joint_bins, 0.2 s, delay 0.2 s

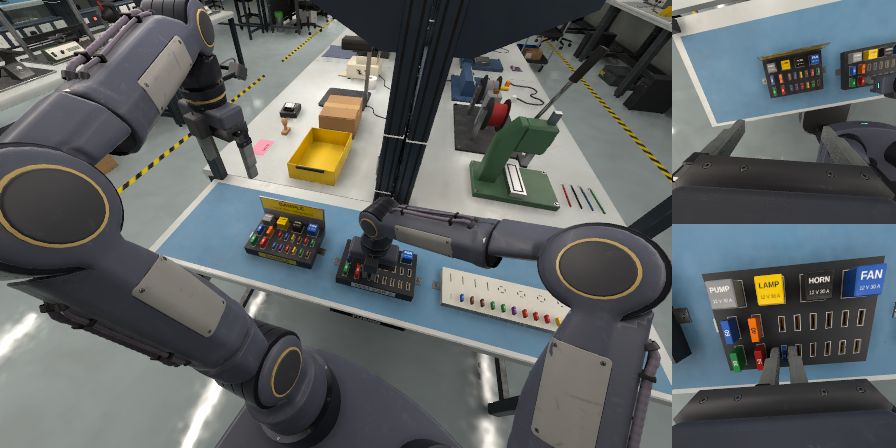R joints -30 58 28 86 -42 64 60, 378 145 47, 0 0 -100, 27 -96 0, 12. L joints 9 -6 -14 77 -20 100 -28, 298 456 338, 0 0 -100, 0 -100 0, 110. Torso joints 479. Base. Camera 38 42 650, 56 34 -76, 52 -85 0

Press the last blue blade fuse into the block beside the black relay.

129 122 130 128 131 134 125 28 128 128 128 128 128 128 128 255 128 128 128 128
